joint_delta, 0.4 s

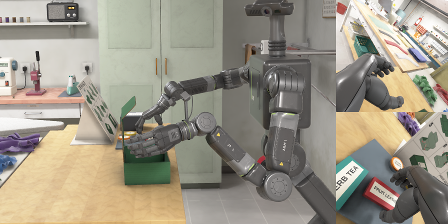R joints 38 76 -47 108 52 -52 31, 469 -410 38, 3 -10 -99, 100 8 3, 71, tips 15 4 124, 21 89 126, 4 90 125, -13 90 122, -28 92 108. L joints 9 17 6 128 -10 -63 104, 515 336 190, 92 -28 -27, -29 -96 0, 62, tips 15 -9 124, 21 -85 125, 4 -86 125, -13 -86 122, -27 -88 110. Torso joints 315. Base. Camera 468 1941 581, -3 -98 -19, -100 4 -1

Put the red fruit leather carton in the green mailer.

R487494495491484517506496t500504500i500498500m500497500r500498500l500495501 L500500500500500500500501i500500500m500501500r500500500l500501500 B500500500
